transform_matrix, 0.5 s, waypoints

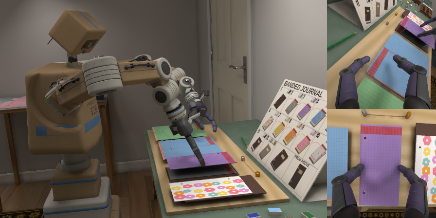R 463 -385 65, 40 -1 -92, 0 -100 1, 81, tips 0 -50 146, 0 47 147. L 557 -109 75, 22 -76 -61, -80 -50 34, 55, tips 0 36 146, 0 -35 146. Base. Camera 267 -1430 465, 9 97 -22, 99 -10 -6
right matrix: 0.918 0.001 0.397 0.463 0.006 -1.000 -0.012 -0.385 0.397 0.014 -0.918 0.065; gripper: 0.081; thumb: 0.000 -0.050 0.146; index: 0.000 0.047 0.147
left matrix: 0.563 -0.797 0.217 0.557 -0.417 -0.500 -0.759 -0.109 0.713 0.337 -0.614 0.075; gripper: 0.055; thumb: 0.000 0.036 0.146; index: 0.000 -0.035 0.146
base: 0.000 0.000 0.000

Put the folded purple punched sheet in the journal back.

right matrix: 0.918 0.002 0.396 0.462 0.008 -1.000 -0.012 -0.385 0.396 0.014 -0.918 0.043; gripper: 0.066; thumb: 0.000 -0.045 0.146; index: 0.000 0.038 0.147
left matrix: 0.563 -0.798 0.216 0.557 -0.417 -0.500 -0.759 -0.109 0.713 0.337 -0.614 0.076; gripper: 0.054
